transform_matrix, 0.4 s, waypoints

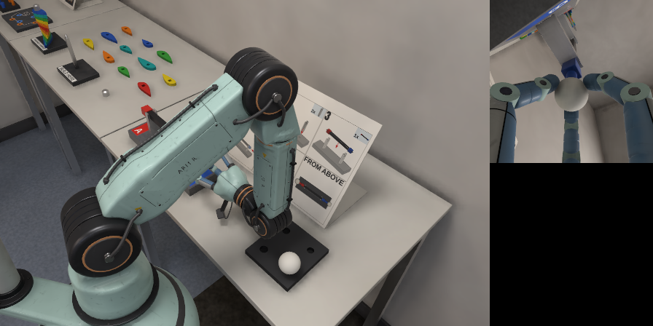R 336 -66 111, 59 81 0, -41 30 86, 32, tips 0 -24 147, 21 11 146, -22 12 146. Base. Camera -358 -337 820, 70 16 -70, 23 -97 0
matrix: -0.699 -0.412 0.585 0.336 0.503 0.300 0.811 -0.066 -0.509 0.861 -0.002 0.111; gripper: 0.032; thumb: 0.000 -0.024 0.147; index: 0.021 0.011 0.146; middle: -0.022 0.012 0.146
base: 0.000 0.000 0.000

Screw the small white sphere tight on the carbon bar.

matrix: -0.803 -0.118 0.584 0.336 0.577 0.091 0.811 -0.066 -0.149 0.989 -0.005 0.111; gripper: 0.044; thumb: 0.000 -0.030 0.147; index: 0.027 0.015 0.147; middle: -0.027 0.015 0.147
